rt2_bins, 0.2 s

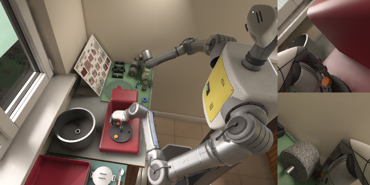R 472 -685 31, 0 0 -100, 19 -98 0, 5, tips 16 36 135, 17 66 136, 7 47 80, -11 43 71. L 552 -35 96, 5 9 -99, -98 21 -3, 15, tips 16 -35 134, 26 -66 135, 7 -66 135, -11 -61 131. Base. Camera 433 550 1101, 2 -65 -76, -99 -12 8

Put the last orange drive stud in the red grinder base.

0 128 128 128 128 128 128 255 128 130 128 128 126 128 128 128 128 128 128 128 128 128 128 128 128 128 215 128 130 128 128 126 128 128 127 128 128 128 128 128 128 128
